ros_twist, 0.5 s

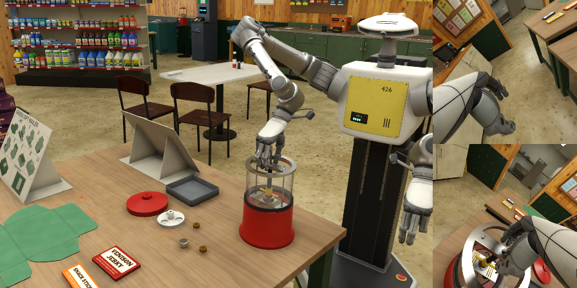R 588 -166 276, 0 0 -100, 99 -13 0, 44, tips 14 21 134, 25 81 136, 7 81 136, -11 44 72. L 600 273 204, 0 0 -100, -98 -17 0, 56, tips 13 -15 134, 26 -87 135, 7 -87 135, -11 -43 72. Base. Camera 1569 411 794, -72 -59 -37, -64 77 0

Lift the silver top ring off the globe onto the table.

right_twist: {linear: {x: 0.000, y: -0.001, z: 0.000}, angular: {x: 0.00, y: 0.00, z: 0.00}}
right_gripper: {position: 0.033}
right_thumb: {thumb_x: 0.001, thumb_y: 0.009, thumb_z: 0.000}
right_index: {index_x: 0.000, index_y: -0.009, index_z: -0.001}
right_middle: {middle_x: 0.000, middle_y: -0.012, middle_z: 0.000}
right_ring: {ring_x: 0.000, ring_y: 0.000, ring_z: 0.000}
left_twist: {linear: {x: 0.000, y: 0.000, z: 0.000}, angular: {x: 0.00, y: 0.00, z: 0.00}}
left_gripper: {position: 0.056}
left_thumb: {thumb_x: 0.000, thumb_y: 0.000, thumb_z: 0.000}
left_index: {index_x: 0.000, index_y: 0.000, index_z: 0.000}
left_middle: {middle_x: 0.000, middle_y: 0.000, middle_z: 0.000}
left_ring: {ring_x: 0.000, ring_y: 0.000, ring_z: 0.000}
cmd_vel: {linear: {x: 0.000, y: 0.000}, angular: {z: 0.000}}
